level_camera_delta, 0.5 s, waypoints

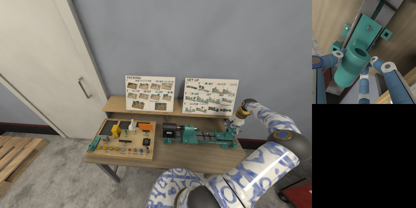R 552 666 458, 0 100 2, 7 -2 100, 21, tips 0 -42 146, 4 4 146, -5 4 146. Base. Head 4 42. Camera 812, 0 67 74, 100 0 0

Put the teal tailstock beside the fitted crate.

R500460499500500500516t500534488i465479463m535479465 B500500500
